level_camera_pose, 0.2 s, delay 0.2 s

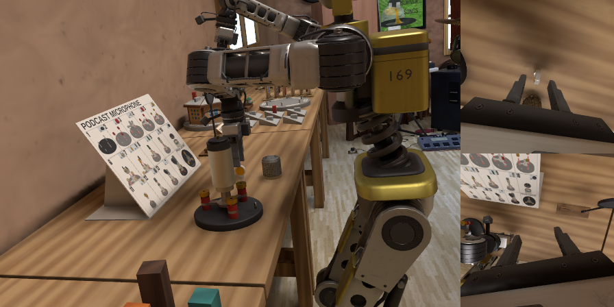R -55 110 1403, -32 95 -4, -12 0 99, 66. L -24 377 1214, 0 100 0, 24 0 97, 44. Base. Camera 1256, -4 28 96, 99 13 0
R486527601468595496488500599066 L494594554500600500524500597044 B500500500

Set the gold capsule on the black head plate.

R486527601468595496488500599067 L494602554500600500524500597044
